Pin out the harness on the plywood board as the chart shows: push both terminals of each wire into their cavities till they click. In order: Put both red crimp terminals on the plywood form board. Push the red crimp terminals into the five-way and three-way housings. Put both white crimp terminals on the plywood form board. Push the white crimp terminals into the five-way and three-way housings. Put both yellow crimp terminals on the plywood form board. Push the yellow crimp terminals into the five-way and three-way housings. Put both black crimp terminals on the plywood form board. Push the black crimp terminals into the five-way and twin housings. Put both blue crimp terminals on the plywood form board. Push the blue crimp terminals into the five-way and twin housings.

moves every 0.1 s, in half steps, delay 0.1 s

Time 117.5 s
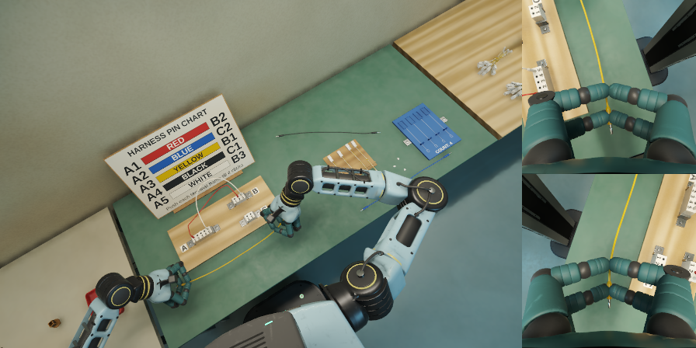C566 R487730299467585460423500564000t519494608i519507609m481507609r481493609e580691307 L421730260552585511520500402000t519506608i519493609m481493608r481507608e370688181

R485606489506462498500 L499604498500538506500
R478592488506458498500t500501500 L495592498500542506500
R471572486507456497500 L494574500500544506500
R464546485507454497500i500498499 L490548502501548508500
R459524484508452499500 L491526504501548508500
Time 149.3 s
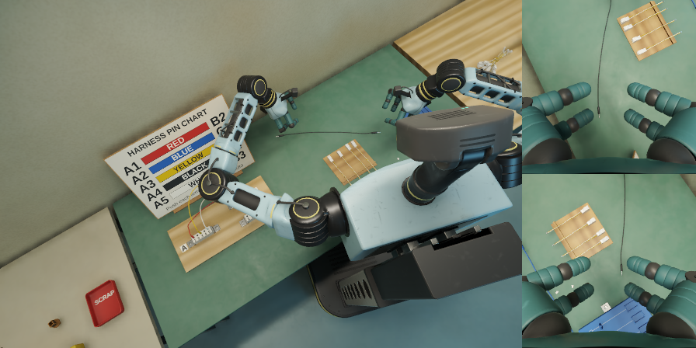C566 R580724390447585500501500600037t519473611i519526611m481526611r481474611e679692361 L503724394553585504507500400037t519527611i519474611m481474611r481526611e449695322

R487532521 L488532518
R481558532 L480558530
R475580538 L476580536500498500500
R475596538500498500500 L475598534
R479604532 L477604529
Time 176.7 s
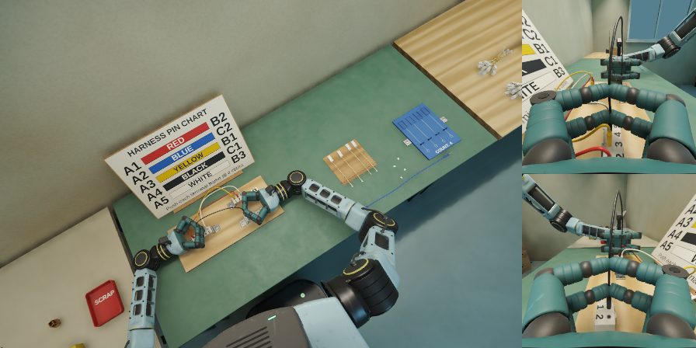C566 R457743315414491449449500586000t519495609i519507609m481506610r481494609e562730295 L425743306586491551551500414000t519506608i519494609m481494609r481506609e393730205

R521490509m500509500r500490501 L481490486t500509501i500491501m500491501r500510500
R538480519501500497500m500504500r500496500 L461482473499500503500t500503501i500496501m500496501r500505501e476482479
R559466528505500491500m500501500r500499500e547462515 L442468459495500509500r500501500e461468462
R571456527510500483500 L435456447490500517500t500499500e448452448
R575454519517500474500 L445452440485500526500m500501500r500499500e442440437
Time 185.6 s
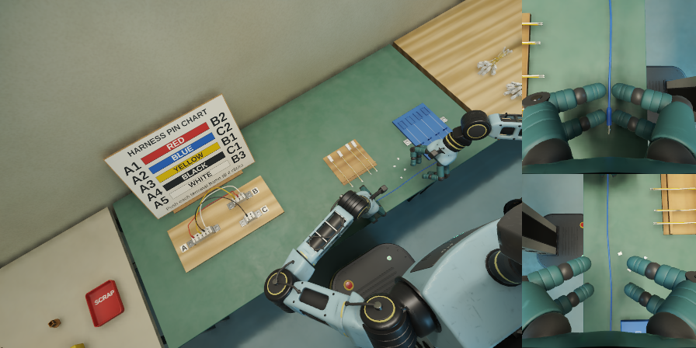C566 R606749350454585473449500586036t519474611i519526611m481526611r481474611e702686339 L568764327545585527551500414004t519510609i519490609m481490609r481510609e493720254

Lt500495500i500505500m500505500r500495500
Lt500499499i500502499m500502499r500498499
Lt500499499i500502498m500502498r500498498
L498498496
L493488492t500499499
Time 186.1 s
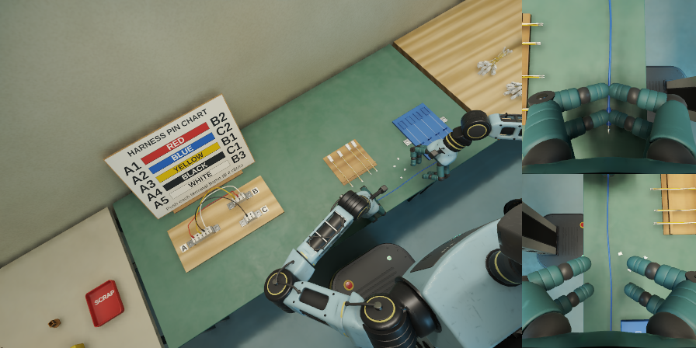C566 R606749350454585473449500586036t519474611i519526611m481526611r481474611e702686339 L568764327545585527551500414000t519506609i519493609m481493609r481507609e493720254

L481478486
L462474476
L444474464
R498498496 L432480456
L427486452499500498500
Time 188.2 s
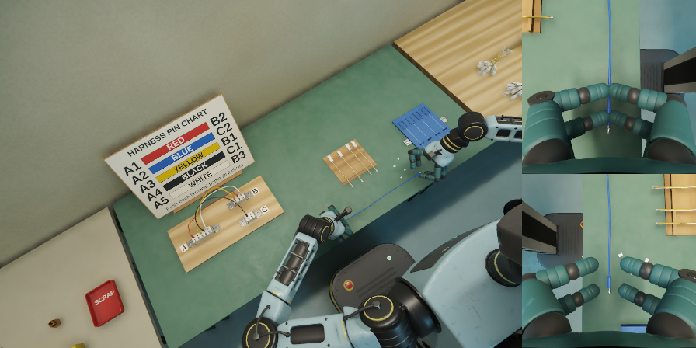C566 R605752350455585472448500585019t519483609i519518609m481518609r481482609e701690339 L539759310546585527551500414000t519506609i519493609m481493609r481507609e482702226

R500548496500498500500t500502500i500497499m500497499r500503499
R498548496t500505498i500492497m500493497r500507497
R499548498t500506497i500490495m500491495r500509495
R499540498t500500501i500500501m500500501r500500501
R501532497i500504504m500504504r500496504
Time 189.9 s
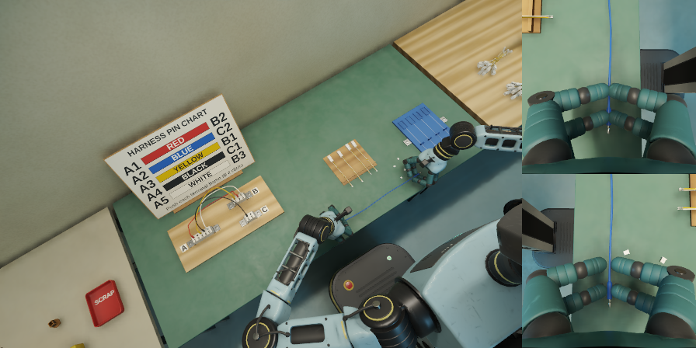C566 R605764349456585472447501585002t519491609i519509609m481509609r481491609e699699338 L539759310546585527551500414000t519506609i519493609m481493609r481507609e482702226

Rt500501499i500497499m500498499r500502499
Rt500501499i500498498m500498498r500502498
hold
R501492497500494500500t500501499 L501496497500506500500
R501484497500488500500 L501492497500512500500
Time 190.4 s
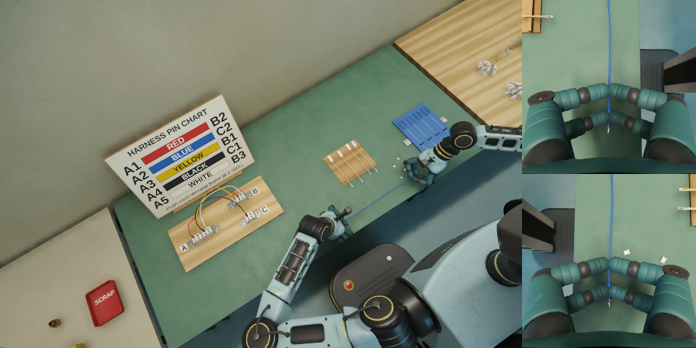C566 R605764349456585472447501585000t519494609i519507609m481507609r481493609e699699338 L539759310546585527551500414000t519506609i519493609m481493609r481507609e482702226

R500472496500480500500 L503488497501522502500
R500464494500472500500 L505484496501528502500
R499460492500468500500 L507482497500534500500
R500456494500468500500 L506480498500534500500e496500528
R494452502500476500500 L500470506500526500500
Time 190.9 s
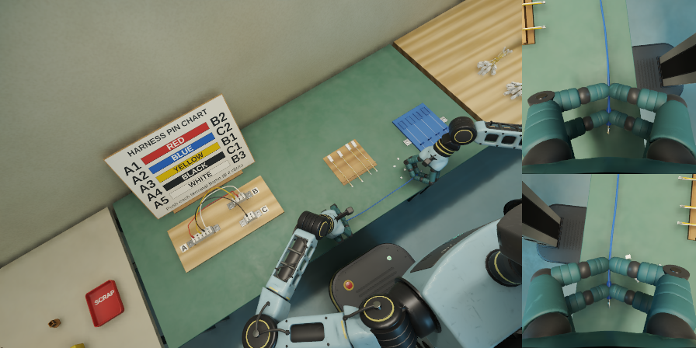C566 R605759348460585466436501577000t519494609i519507609m481507609r481493609e698700339 L540757309549585521539500408000t519506609i519493609m481493609r481507609e482703228

R490448513 L493458516
R485446521 L488450522
R484448524 L485450526
R488462518 L489462520
R493478509
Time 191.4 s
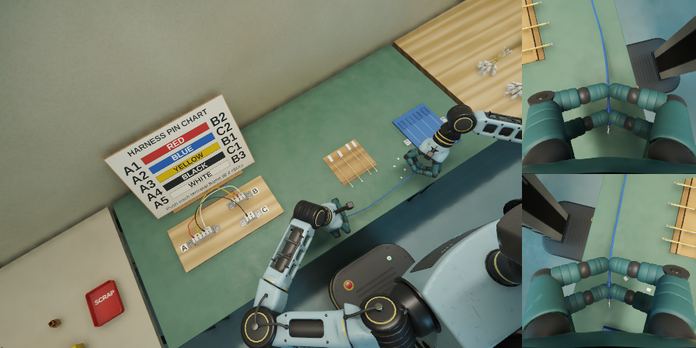C566 R603749351464585462429500570000t519494609i519507609m481507609r481493609e694703342 L538749312551585515529500404000t519506609i519493609m481493609r481507609e481702233

hold
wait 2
Lt500500499i500501499
hold
Lt500499500
Lt500499500
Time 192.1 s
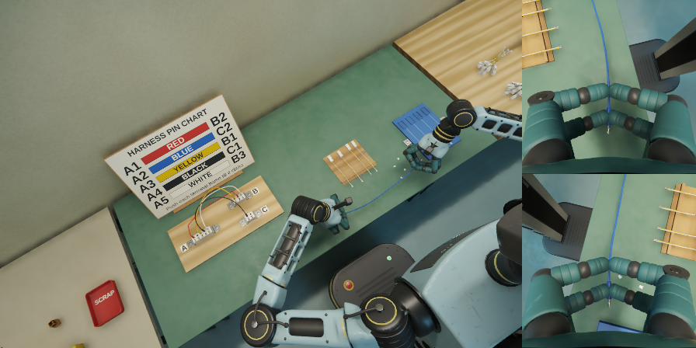C566 R602746352464585462428501570000t519494609i519507609m481507609r481493609e693704343 L538747313551585515528500404000t519506609i519493609m481493609r481507609e481701234

R500500500
Lt500499499
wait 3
R486486482501498502500 L484486481
R471474466501496502500 L466474464500502500500
R460464454 L451464449500504500500
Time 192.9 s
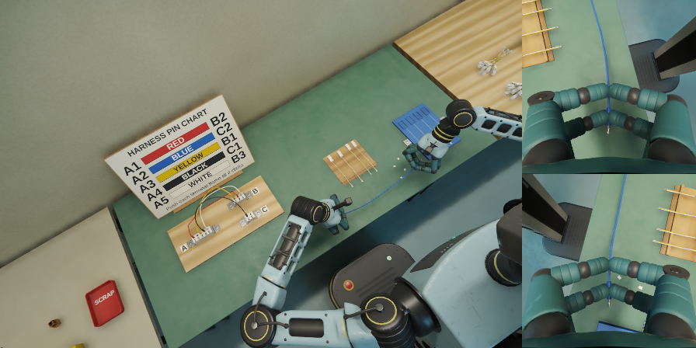C566 R601746352464585462428500570000t519494609i519507609m481507609r481493609e692704343 L537746312551585515529500404000t519506608i519493609m481493609r481507609e481701234

R458462450500494500500 L449462445
R467470462 L462472459
L479484476
R492492490499500503500
hold
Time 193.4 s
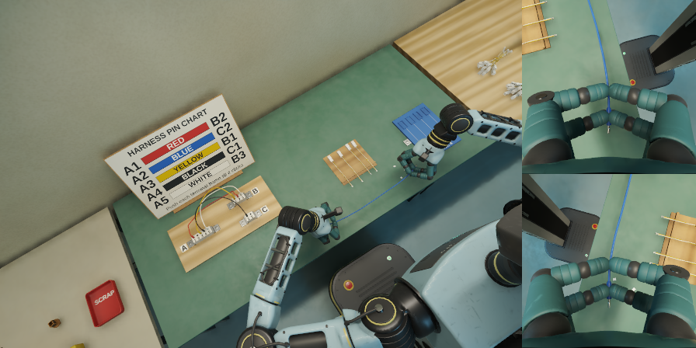C566 R595740344465585461426500568000t519494609i519507609m481507609r481493609e687708346 L529740305551585515527501404000t519506608i519493609m481493609r481507609e480694223

hold
hold
hold
B501504500
B502512500
B504522500
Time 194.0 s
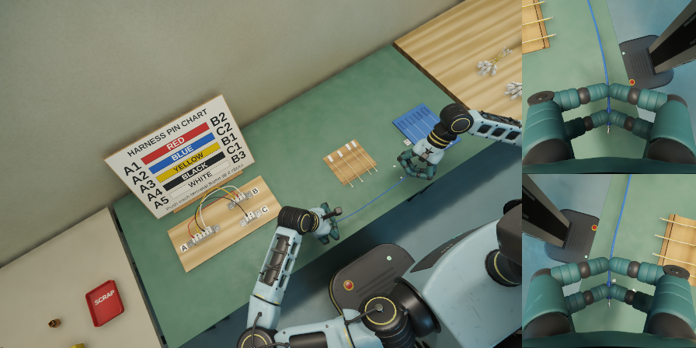C566 R595740344463584461427500568000t519494609i519507609m481507609r481493609e687708346 L529740304551585514527500404000t519506608i519493609m481493609r481507609e480693223

R496498495 B505531500
L493500494 B506539500
B508546500
B509552500
B510557501
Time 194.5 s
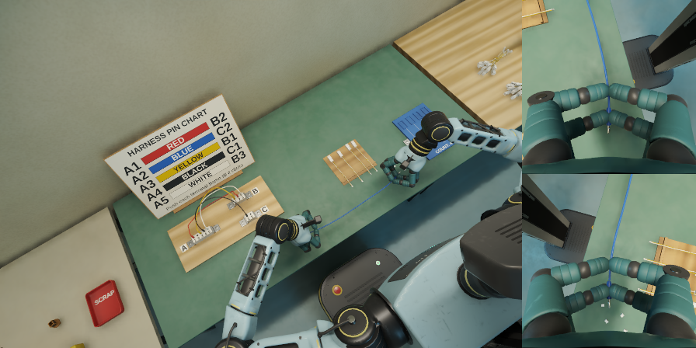C566 R578740338463584461427500568000t519494609i519507609m481507609r481493609e670708339 L512740298551585514527500404000t519506608i519493609m481493609r481507609e463693216

B511562501
B512566500
B512569500
B512570501
B512570501
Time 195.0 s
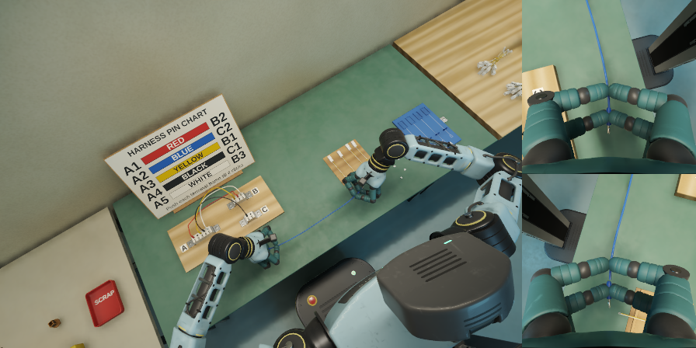C566 R547740326464584461426500568000t519494609i519507609m481507609r481493609e639708327 L481740286551585514527500404000t519506608i519493609m481493609r481507609e432693204

B511569500
B511566500
B511562500
B510558500
B509552500
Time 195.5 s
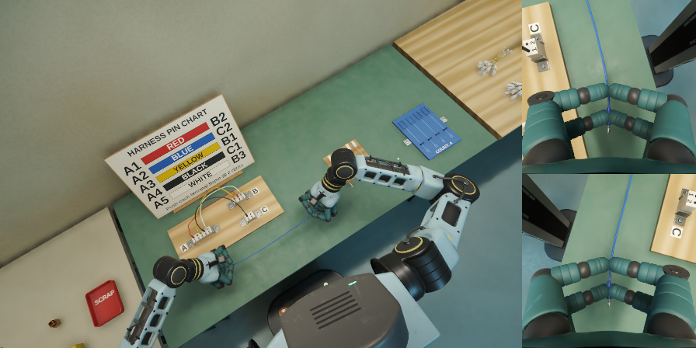C566 R513740312464585461426500568000t519494609i519507609m481507609r481493609e605708314 L447740272551585515527500404000t519506608i519493609m481493609r481507609e398693191

B508545501
B506538501
B505530500
B504521500
B502512500
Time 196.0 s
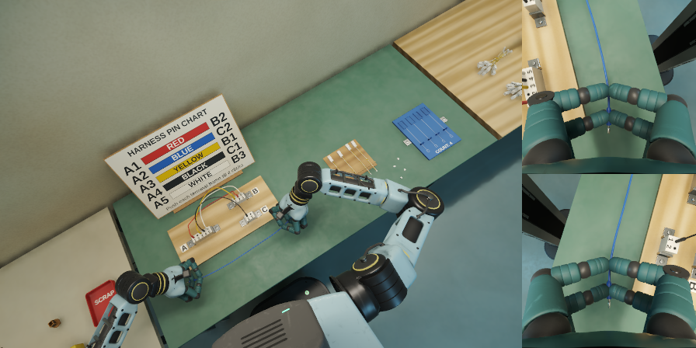C566 R491740304464585461426500568000t519494609i519507609m481507609r481493609e584708305 L425740263551585515527500404000t519506608i519493609m481493609r481507609e377693182

hold
hold
hold
hold
hold
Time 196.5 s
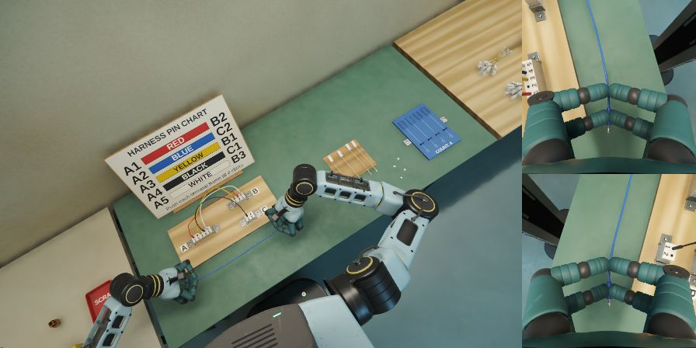C566 R489740303464585461426500568000t519494609i519507609m481507609r481493609e581708304 L423740263551585515527500404000t519506608i519493609m481493609r481507609e374693181

R498510496502492499500 L501512497500508500500
R498524494501482497500 L503524497499518503500
R494538490503470497500 L503538497500530504500
R487548488505460496500 L501546497500540506500
R479546485505454496500 L497546499500546506500
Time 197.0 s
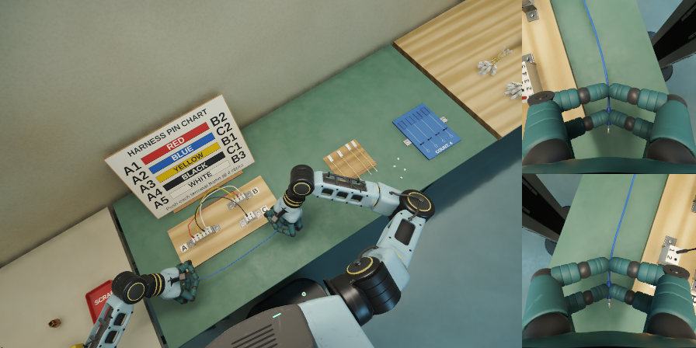C566 R488743302467585459422500562000t519494609i519507609m481507609r481493609e578710305 L423743262551585510520500402000t519506608i519493609m481493609r481507609e374695183

R469538482507452497500 L493538499500550506500
R464524480507450497500 L490526497500550506500
R457514479507450497500 L487514499501552508500i500502499
R452506478507450497500 L485506500501550508500
R448502478508450499500e407508527 L486502502501552508500
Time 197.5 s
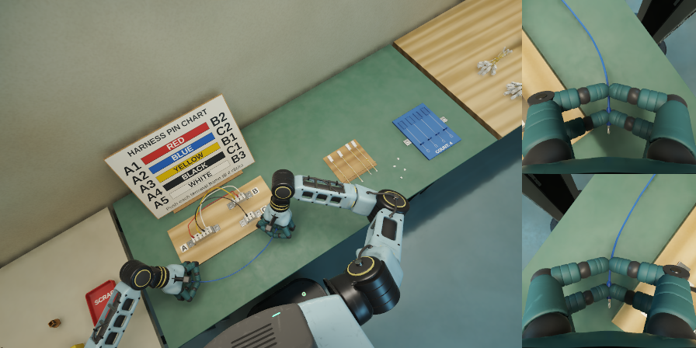C566 R483750299483587454406500534000t519494609i519507609m481507609r481493609e565718308 L421750262549587495488501401000t519506608i519493609m481493609r481507609e375701191

R443500478508452499500e409492531 L484500504501550508500
R441498477508452499500e408480533 L484500504501550508500
R441500477509452501500e409472531 L487500505503550507500
R441500477507450501500e410468528 L489502505503552507500
R441502477507450501500e410464524 L492502507505552507500
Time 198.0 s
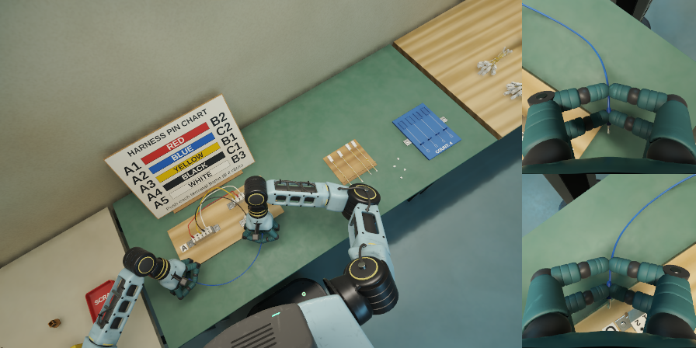C566 R472751295500589455400501502000t519494609i519507609m481507609r481493609e547717314 L418751262540590480455500410000t519506608i519493608m481493609r481507609e375703199

R443502476507450501500e411460519 L495504509505552507500
R445504477508452503500e415460513 L500504511505550507500
R448504478508452503500e420466505 L505504513504550505500
R452502478508452503500e423464501 L512504514504550505500
R458504482506454504500e430466498 L518504517504548505500e509494548
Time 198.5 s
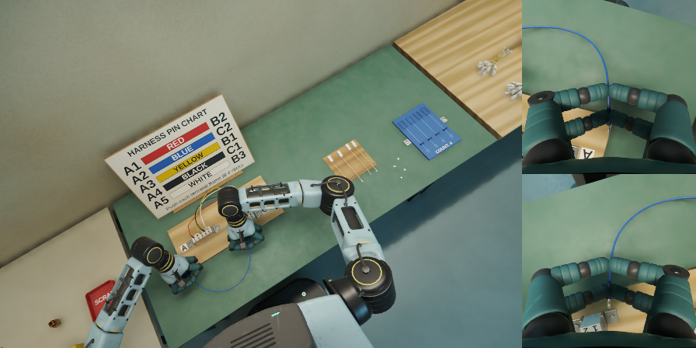C566 R461752291513591461405500469000t519494609i519507609m481507609r481493609e530710317 L416752264528592471428500431000t519506608i519493608m481493609r481507609e377704207

R466516497506466504500e446476496 L511518521504536505500e507488543
R475532512503480503500e465490493 L500532526e508492536
R482548520 L493546525
R488554518 L491552521
R494542511 L495542513
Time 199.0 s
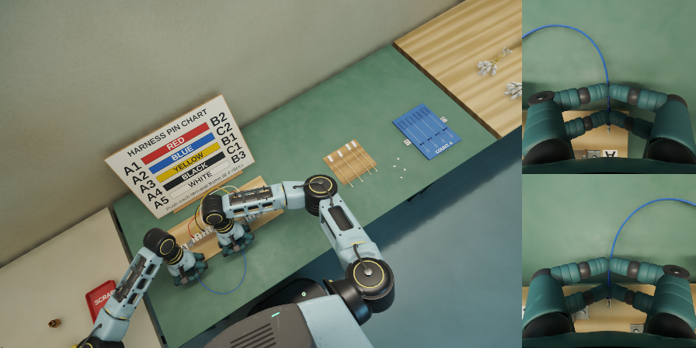C566 R454756291520593468414500449000t519494609i519507609m481507609r481493609e520706316 L417756268519593467414500449000t519506608i519493609m481493609r481507609e378703215

hold
hold
hold
hold
hold
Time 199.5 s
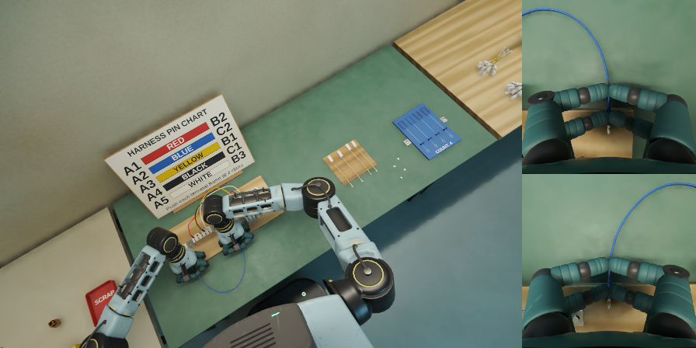C566 R453761292519593468414500449000t519494609i519507609m481507609r481493609e519707315 L416761270519593468414500449000t519506608i519493608m481493609r481507609e379705216

hold
hold
L504498498
L504498500
hold
hold
L502498499
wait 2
Rt500500499i500499499m500499499r500501499 Lt500500499i500500499m500500499r500500499
Rt500496500i500504500m500504500r500496500 Lt500504500i500496500m500496500r500504500
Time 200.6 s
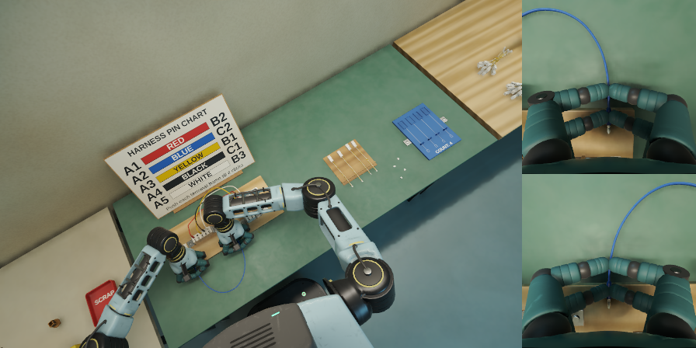C566 R453761292519593468414500449000t519494609i519507609m481507609r481493609e519707315 L416761270519593468414500449000t519506608i519493608m481493609r481507609e379705216

Rt500492500i500508500m500508500r500492500 Lt500508500i500492500m500492500r500508500
Rt500491500i500509500m500509500r500491500 Lt500509501i500491501m500491501r500509501
hold
Rt500497500m500504500
hold
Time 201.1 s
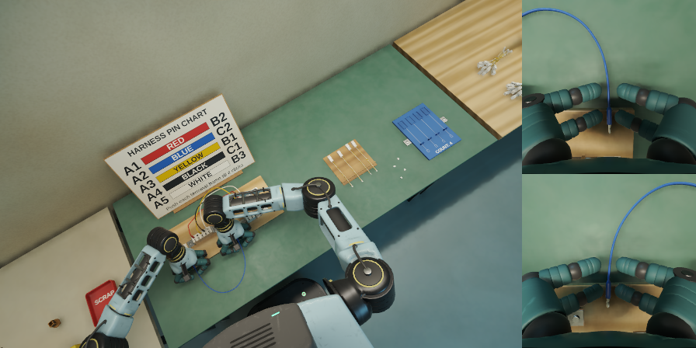C566 R453761292519593468414500449015t519484609i519515609m481515609r481485609e519707315 L416761270519593468414500449015t519516609i519484609m481484609r481515609e379705216

hold
hold
hold
hold
hold
